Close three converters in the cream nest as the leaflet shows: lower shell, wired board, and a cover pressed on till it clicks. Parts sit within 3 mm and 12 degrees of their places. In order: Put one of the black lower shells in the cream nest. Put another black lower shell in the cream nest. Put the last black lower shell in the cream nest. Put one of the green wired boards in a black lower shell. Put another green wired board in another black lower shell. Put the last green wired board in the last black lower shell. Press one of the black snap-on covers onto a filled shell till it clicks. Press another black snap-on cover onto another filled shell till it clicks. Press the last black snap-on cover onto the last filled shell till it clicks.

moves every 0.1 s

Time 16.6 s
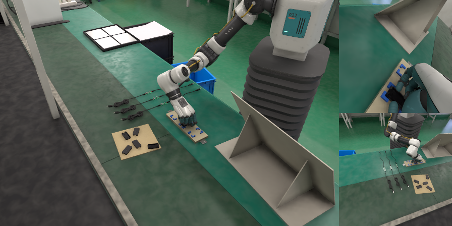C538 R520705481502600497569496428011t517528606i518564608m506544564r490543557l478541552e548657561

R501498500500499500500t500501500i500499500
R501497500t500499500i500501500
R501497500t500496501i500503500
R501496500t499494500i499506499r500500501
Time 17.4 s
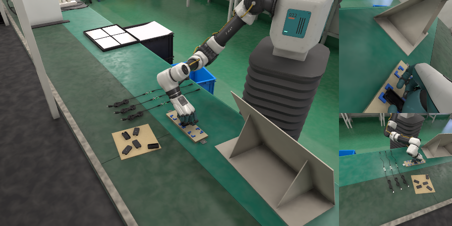C538 R520703481503600497570496428020t517522607i517571608m506544569r490540560l478539555e546656561

R489479489499506502500r500500502l500500503
R480478481499510503500m500500502r500500502
R472479475498513504500m500500501r500500502l501500502
R465483469497516505500m500500501r500500502
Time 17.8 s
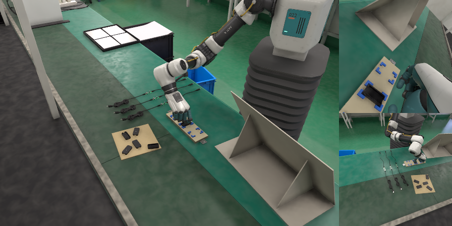C538 R511694474499600496560497420019t517523607i517571608m506544573r490540564l478539559e543654556

R460487465497519506500
R459494463497520507500
R459500463497520507500
R463507467497518507500r500500501
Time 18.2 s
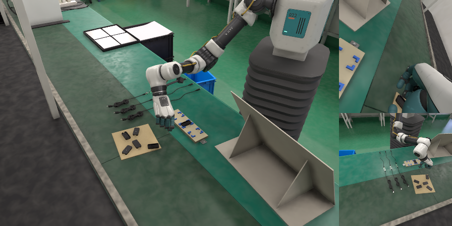C538 R494692459489599493536498407019t517523607i517571608m506544574r490540565l479539560e543653540

R469510472498515506500
R476511479498512505500
R483509484498509505500
R491506492
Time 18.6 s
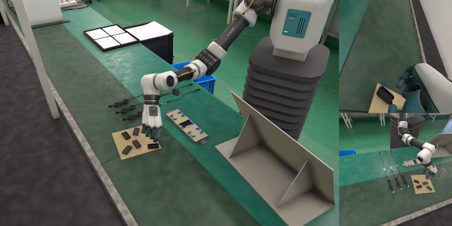C538 R483696449482598493519497402019t517523607i517571608m506544574r490540566l479539560e544651528

hold
hold
hold
hold
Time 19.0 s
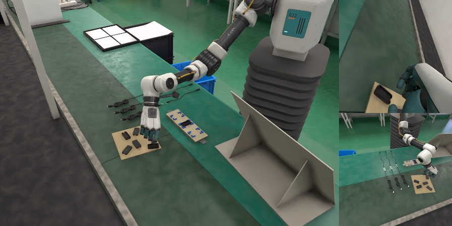C538 R482697449480598493518497402019t517523607i517571608m506544574r490540566l479539560e544651527

R503506497500501500500
R504514495
R505518495500501500500
R503517497500501501500
